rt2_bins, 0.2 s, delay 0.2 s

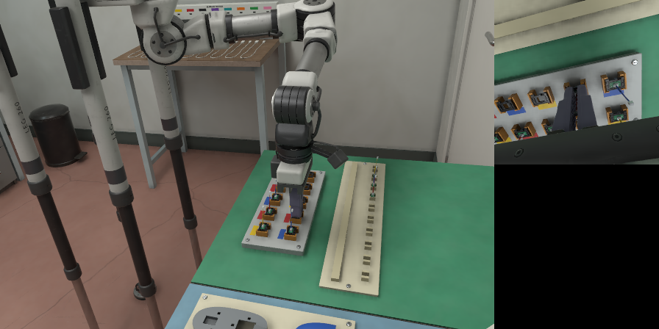R 606 -254 839, 0 0 -100, 0 -100 0, 5. Base. Camera 752 -934 1346, -29 82 -50, 95 29 -8

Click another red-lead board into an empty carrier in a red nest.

0 128 128 128 128 128 128 213 128 128 128
